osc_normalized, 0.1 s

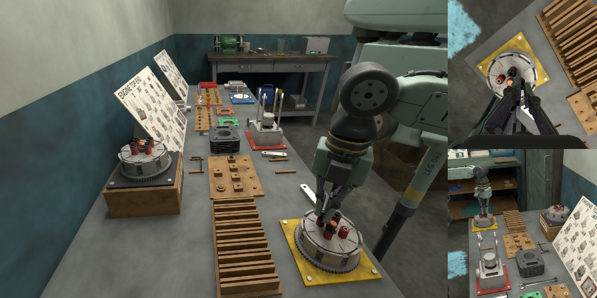R 538 20 104, 0 0 -100, 33 -94 0, 5. Base. Camera 903 116 431, -58 -64 -51, -75 67 1

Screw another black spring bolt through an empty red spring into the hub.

[-0.002, -0.001, 0.000, -0.001, 0.000, -0.353, 1.00, 0.000, 0.000, 0.000]
